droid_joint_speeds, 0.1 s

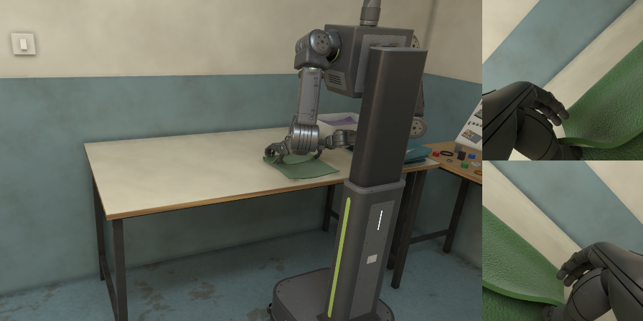R joints -17 17 -42 99 -63 -43 81, 361 -79 32, 41 0 -91, 91 0 41, 35, tips 13 16 104, 18 63 105, 3 63 105, -11 63 102, -23 66 92. L joints -25 16 -26 102 -60 -30 74, 360 136 30, 41 0 -91, -91 0 -41, 35, tips 13 -16 104, 18 -63 105, 3 -63 105, -11 -64 102, -23 -65 92. Torso joints 870. Base. Camera -1074 1058 658, 83 -43 -36, -44 -89 6

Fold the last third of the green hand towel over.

[-0.04, 0.02, -0.01, 0.08, 0.15, -0.05, -0.14, 0.56, 0.000, 0.000, 0.000, 0.000, 0.000, 0.000, 0.000, 0.000, 0.000, 0.000, 0.000, 0.000, 0.000, 0.000, 0.000, -0.02, 0.06, -0.05, 0.08, 0.21, -0.10, -0.15, 0.57, 0.000, 0.000, 0.000, 0.000, 0.000, 0.000, 0.000, 0.000, 0.000, 0.000, 0.000, 0.000, 0.000, 0.000, 0.000, 0.000, 0.000, 0.000, 0.00]
